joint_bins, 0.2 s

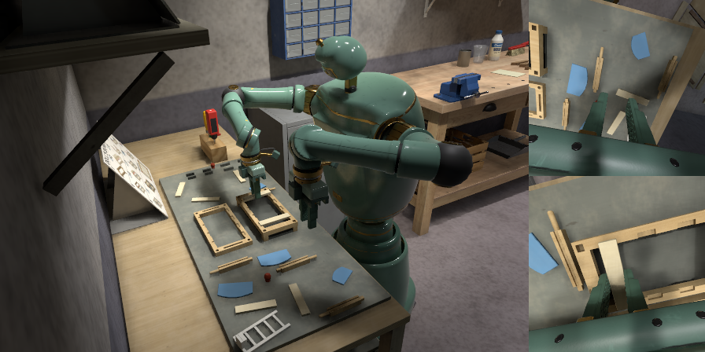R joints 112 28 -102 113 -112 92 -123, 447 -75 66, -3 5 -100, 1 100 5, 21. L joints 141 62 -113 114 -108 113 -170, 461 310 198, 0 0 -100, 1 100 0, 27. Torso joints 214. Base. Camera 852 991 763, -33 -81 -48, -91 41 -7

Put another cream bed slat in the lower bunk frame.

126 128 128 127 129 127 126 0 128 128 128 128 128 128 128 62 128 128 128 128
